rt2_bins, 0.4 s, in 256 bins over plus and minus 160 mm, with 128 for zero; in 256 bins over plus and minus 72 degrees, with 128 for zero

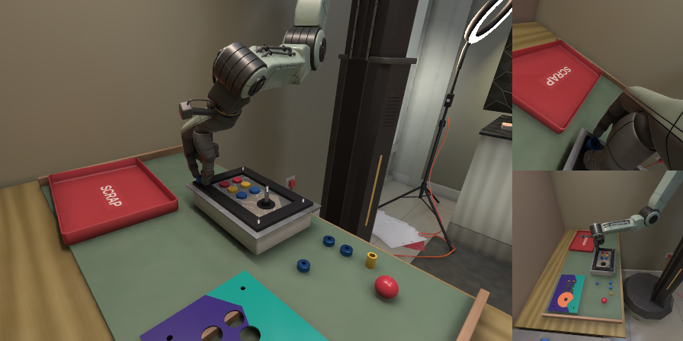R 481 270 893, 1 0 -100, 38 -93 0, 12, tips 20 34 148, 21 79 150, 8 52 89, -13 48 80. Base. Camera 526 861 1166, -26 -87 -41, -96 27 3

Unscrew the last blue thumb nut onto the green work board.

0 128 128 128 128 128 123 229 128 128 128 128 128 128 128 128 128 128 128 128 128 128 128
